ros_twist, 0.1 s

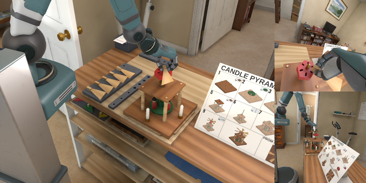R 405 -320 276, 22 5 -97, 48 -87 6, 7, tips 15 36 124, 24 59 125, 6 57 125. Base. Camera -418 -545 843, 72 30 -63, 38 -92 -1

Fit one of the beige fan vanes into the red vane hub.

twist: {linear: {x: -0.007, y: 0.000, z: -0.034}, angular: {x: -0.06, y: -0.14, z: -0.08}}
gripper: {position: 0.000}
thumb: {thumb_x: 0.000, thumb_y: 0.000, thumb_z: 0.000}
index: {index_x: 0.000, index_y: 0.000, index_z: 0.000}
middle: {middle_x: 0.000, middle_y: 0.000, middle_z: 0.000}
cmd_vel: {linear: {x: 0.000, y: 0.000}, angular: {z: 0.00}}
